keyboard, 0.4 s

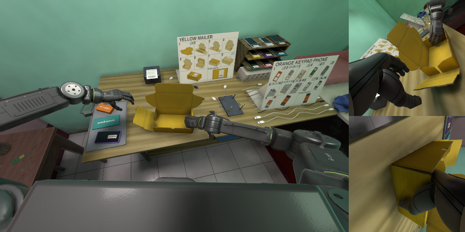R 100 590 345, 14 70 70, -97 24 -4, 4, tips 13 30 104, 17 48 105, 3 46 104, -11 43 102, -23 44 92. L -236 453 351, 26 96 14, -86 29 -41, 54, tips 13 -6 104, 18 -73 105, 4 -73 105, -10 -73 102, -23 -75 92. Base. Head 1 57. Camera 610, 0 84 54, 100 0 0

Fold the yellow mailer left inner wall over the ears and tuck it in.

R> x4 middle 0 1 1 ring 0 1 1 L> a17 f63 w3 i10 e12 l8
